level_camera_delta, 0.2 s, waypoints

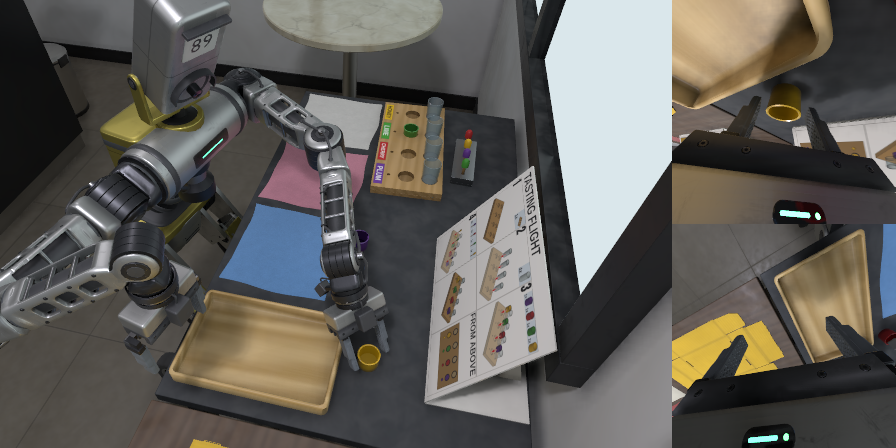R -248 683 391, 0 100 0, 43 0 90, 110. L 76 852 448, 28 85 -45, 84 0 54, 62. Base. Camera 1665, 1 73 68, 100 -1 0

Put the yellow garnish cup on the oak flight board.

R500500500 L500499500500500500496 B500500500
